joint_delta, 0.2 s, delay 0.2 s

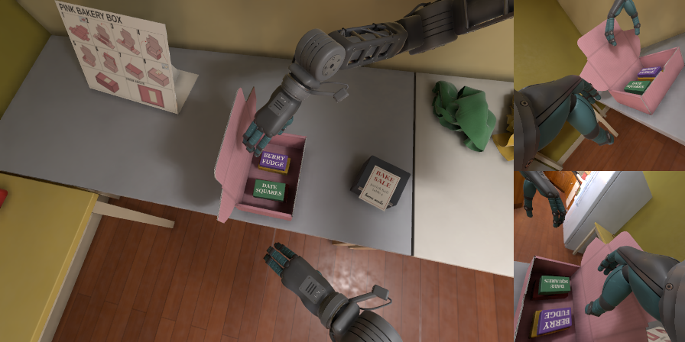R joints 38 13 -39 90 41 -62 -17, 606 21 1004, 22 11 -97, 54 81 22, 75, tips 15 2 125, 21 92 126, 3 92 126, -12 92 122. L joints 13 74 -42 112 44 -13 20, 511 293 934, 32 -18 -93, -80 47 -37, 77, tips 15 -1 125, 21 -92 126, 4 -93 126, -13 -93 122. Torso joints 673. Base. Camera 541 273 1545, 14 -29 -95, -98 -18 -9

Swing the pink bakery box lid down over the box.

R486489491571314513711500t500500500m500501500r500500500 L500499500500499500500500t500500500i500499500m500501500r500501500 B500500500
